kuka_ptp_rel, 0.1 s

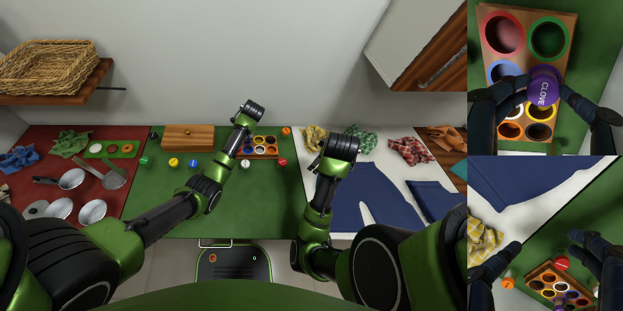R joints 14 2 136 -16 -95 -160, 461 -340 952, 10 0 -99, -76 64 -8, 59, tips 0 -39 146, 12 37 147, -12 37 147. L joints -30 36 72 -20 -72 -150, 665 -70 874, 0 0 -100, 100 1 0, 33, tips 0 24 145, 12 -25 146, -12 -26 146. Torso joints 573. Base. Head 0 57. Camera 104 -1 1565, 54 0 -84, 0 -100 0

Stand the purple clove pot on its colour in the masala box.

R: GRIP(59.7)
L: PTP_REL {A1 0.00, A2 -0.03, A3 -0.12, A4 -0.02, A5 0.15, A6 0.06}
L: GRIP(18.0)
